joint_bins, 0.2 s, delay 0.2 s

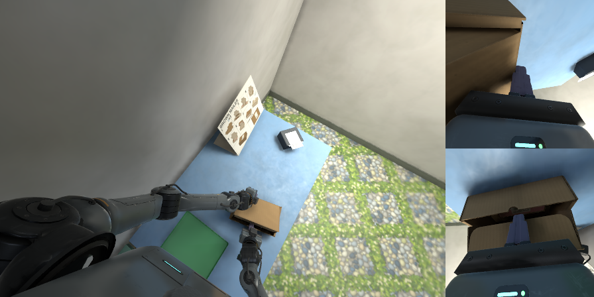R joints -20 25 -54 88 30 -33 27, 229 -129 910, 50 7 -86, -14 99 0, 0. L joints 17 -1 -71 47 4 -29 -15, 389 -78 880, 42 -28 -86, 91 13 40, 0. Torso joints 770. Base. Camera 209 28 1878, 32 18 -93, 49 -87 0

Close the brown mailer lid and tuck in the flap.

127 128 128 129 129 128 128 0 127 125 120 120 145 135 124 0 128 128 128 128
